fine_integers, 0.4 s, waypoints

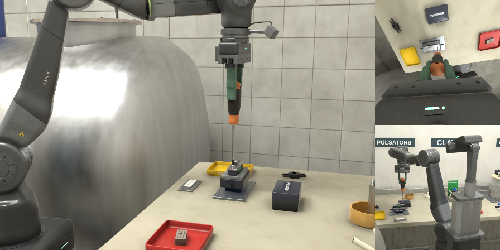R 581 149 251, 0 0 -100, -23 -97 0, 31. Camera 661 -903 367, -18 97 -18, 98 18 0
58138,14859,25088,-31204,3615,73,3086

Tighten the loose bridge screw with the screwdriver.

58217,14760,24799,-26238,17214,80,1569
